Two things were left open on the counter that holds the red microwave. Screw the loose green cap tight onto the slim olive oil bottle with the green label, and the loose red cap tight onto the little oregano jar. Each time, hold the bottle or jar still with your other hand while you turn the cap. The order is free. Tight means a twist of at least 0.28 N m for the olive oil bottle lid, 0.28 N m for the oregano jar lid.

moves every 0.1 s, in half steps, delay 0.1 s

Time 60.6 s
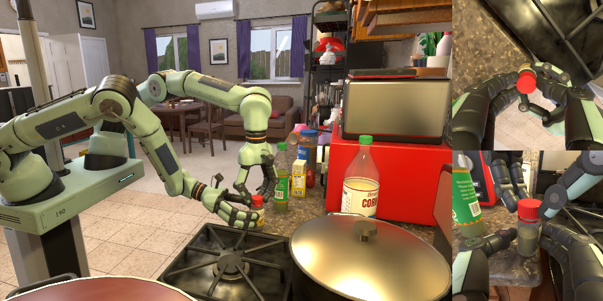C516 R518613460590526465464500407037t500470676i515530678m485531677e427520448 L520598459500600501409500459026t500525676i515476677m485476677e448516509

L496506502501592502500
L497504503499590503500
L497504503499590503500
L499504503499590503500
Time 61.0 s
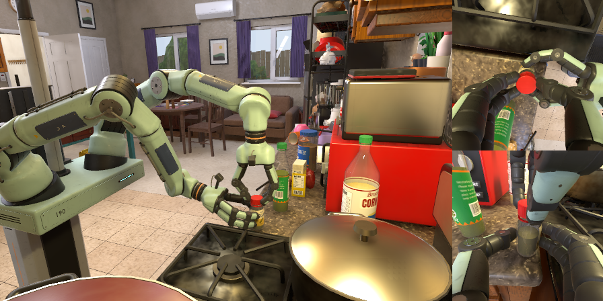C516 R518613460590526465464500407037t500470676i515530678m485531677e427520448 L520598459501600501403500524026t500525676i515476677m485476677e449515511

L498506501501590502500
L499506503501590502500
L499504503501590502500
L499504503501590502500
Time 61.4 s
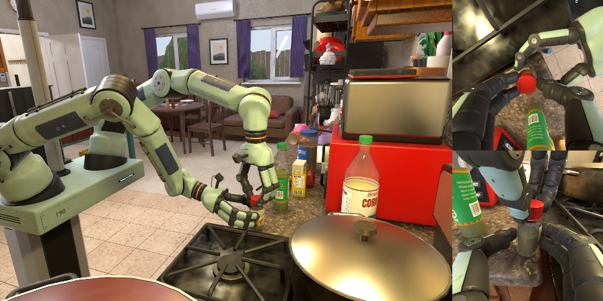C516 R518613460590526465464500407037t500470676i515530678m485531677e427520448 L520598459501600500438501578026t500525676i515476677m485476677e451515514

L499506503501590502500
L499506503501590502500
L501504502503588501500
L501504502503588501500
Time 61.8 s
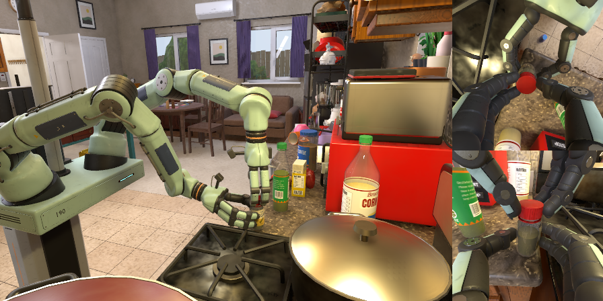C516 R518613460590526465464500407037t500470676i515530678m485530677e427520448 L520598459500600499499501600026t500525676i515477677m485476677e452516516

L500506500503588501500
L500506500501588502500
L501504502501578502500
L501504502502562499500
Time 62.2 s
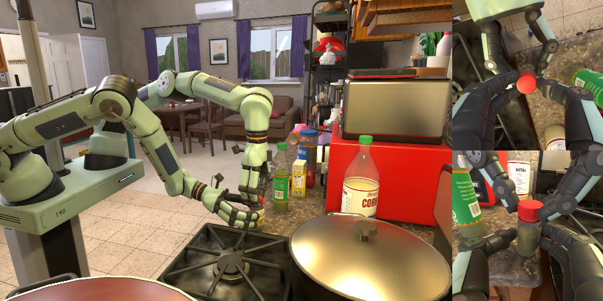C516 R518613459590526465464500407037t500470676i515530677m485530677e427520448 L521598459500600500558500581026t500525676i515476677m485477677e454518517

L500504500502540499500
Rt500525491m500484496
hold
hold
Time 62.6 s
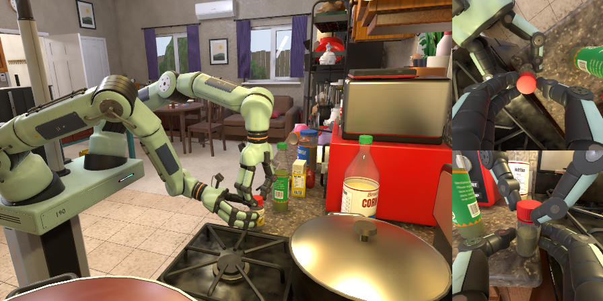C516 R518613459590526464463500407037t500469677i515529677m485529676e427520448 L521598459500600500579500561026t500525676i515476677m485477677e454519517

L498502501t500479492i500517494m500515495
Lt500491497i500508498m500507498
Lt500501500i500500501m500500501
L500500500i500499500m500499500
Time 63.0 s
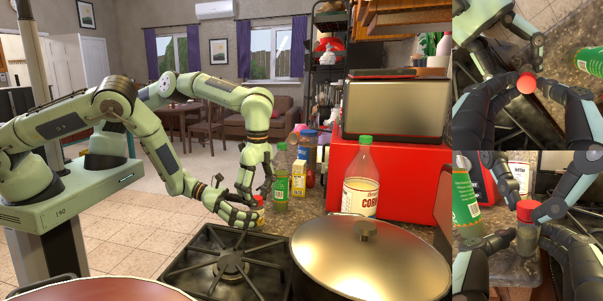C516 R518613460590526464463500407037t500469677i515529677m485529676e427520448 L521598459500600500579500561027t500526676i515476678m485477677e454519517

L500498500
L500492500500504500500t500499500i500499500m500498500
L499478503499502498500t500501500i500499500m500498500
L496462506496502495500t500505500i500494500m500493500
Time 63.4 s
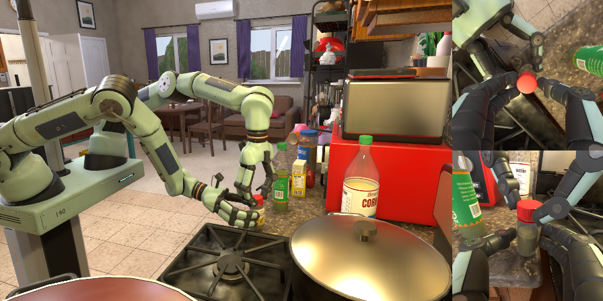C516 R519613460590525465464500407037t500469677i515529677m485530677e427520448 L521597460500600500580500560032t500528677i515474678m485475677e454519517

R498500501 L494450511494502490500t500507499i500493499m500491500
R500496500 L492446518489500485500t500505500i500494500m500493501
R502494499 L491444521487500484500i500497500m500497500
R509492496 L489448526486500482500
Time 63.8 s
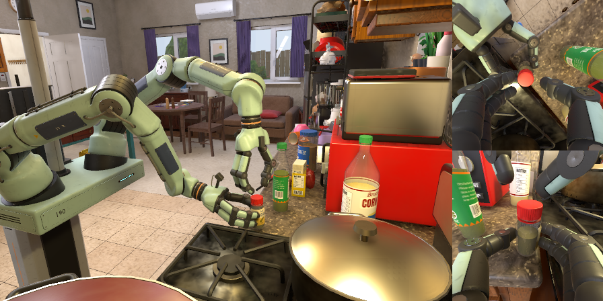C516 R519613460590526465464500407037t500469677i515529677m485530677e426519448 L520587462508600494580497560045t500534676i515467678m485467678e451505524

R515494494 L488452529485500478500
R517494493 L486454530484500476500e466424579
R517494495 L485454532484500476500e463432578
R527496491 L486460538482500477500e454434577
